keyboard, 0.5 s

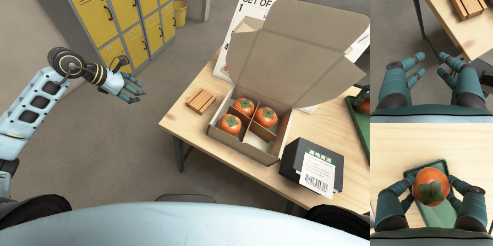R 694 442 349, 15 97 19, 85 -4 -52, 57, tips 19 -37 131, 19 36 131, -19 36 131, -19 -39 131. L -175 419 384, 54 79 28, 46 0 -89, 23, tips 19 20 131, 19 -19 131, -19 -20 131, -19 20 131. Base. Camera 483, 0 86 51, 100 0 0

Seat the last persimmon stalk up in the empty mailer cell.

R> a15 r74 s13 k1 q4 x15
